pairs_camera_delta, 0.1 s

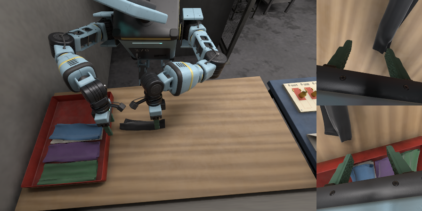R -217 95 686, 6 69 72, 12 71 -69, 66. L -10 67 694, 6 69 72, -12 -71 69, 66. Base. Camera 1597, -4 -51 -86

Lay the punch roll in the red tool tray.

R: position x=+11 y=-7 z=+26 rotation rx=+7.0 ry=+0.2 rz=+1.6 | L: position x=+12 y=-1 z=+23 rotation rx=+7.0 ry=+0.1 rz=+1.6 | base forward=+0 left=+0 turn_left=+0.0
